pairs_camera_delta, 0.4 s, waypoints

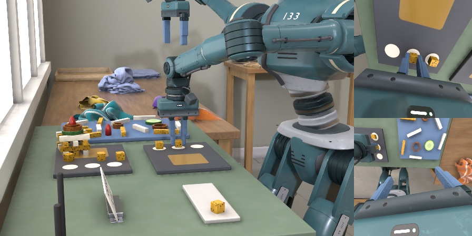R -6 -247 1581, 0 98 20, -45 -18 87, 110. L 3 64 1414, 1 98 21, -98 5 -19, 19. Base. Camera 382, 0 -98 -20

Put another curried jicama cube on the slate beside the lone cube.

R: position x=+0 y=+0 z=+0 | L: position x=+1 y=+3 z=+1 rotation rx=-0.5 ry=-0.5 rz=+0.0 grip=-2 | base forward=+0 left=+0 turn_left=+0.0
